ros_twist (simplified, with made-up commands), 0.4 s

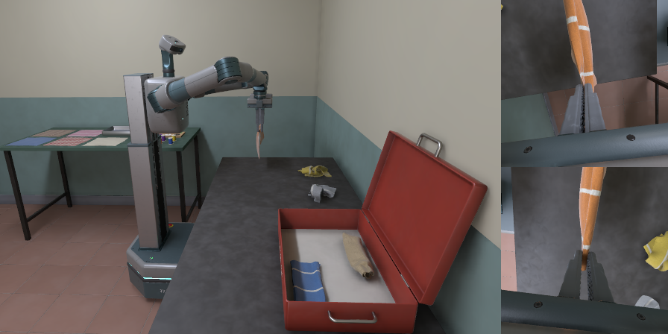R 559 -110 239, 0 2 -100, 100 -2 0, 10. L 561 99 238, 0 -2 -100, -100 2 0, 3. Base. Camera 609 -1922 625, -5 95 -31, 100 5 -1

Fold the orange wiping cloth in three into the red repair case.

right_twist: {linear: {x: 0.058, y: 0.000, z: 0.081}, angular: {x: -0.01, y: -0.01, z: 0.02}}
right_gripper: {position: 0.006}
left_twist: {linear: {x: 0.057, y: 0.002, z: 0.077}, angular: {x: 0.00, y: 0.01, z: 0.01}}
left_gripper: {position: 0.000}
cmd_vel: {linear: {x: 0.000, y: 0.000}, angular: {z: 0.000}}
